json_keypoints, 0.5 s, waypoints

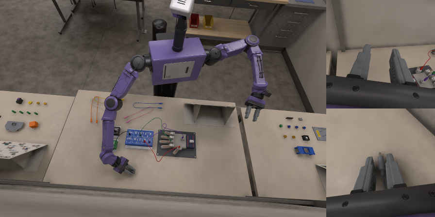R 635 -388 818, 48 63 -62, 80 -61 0, 22. L 513 352 1173, 81 -54 -24, -55 -83 0, 36. Base. Camera 774 -268 1960, -45 14 -88, 19 98 6
{"right": {"points": [577.2, -462.8, 892.5, 617.7, -374.9, 818.4, 651.4, -400.6, 818.5]}, "left": {"points": [416.2, 416.4, 1202.0, 497.7, 328.6, 1172.9, 528.7, 375.4, 1173.0]}, "base": [0.0, 0.0, 0.000]}

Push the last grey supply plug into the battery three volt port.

{"right": {"points": [577.6, -463.2, 895.4, 627.0, -382.1, 821.3, 643.1, -394.4, 821.4]}, "left": {"points": [416.4, 416.1, 1202.0, 497.9, 328.3, 1172.9, 529.0, 375.1, 1173.1]}}
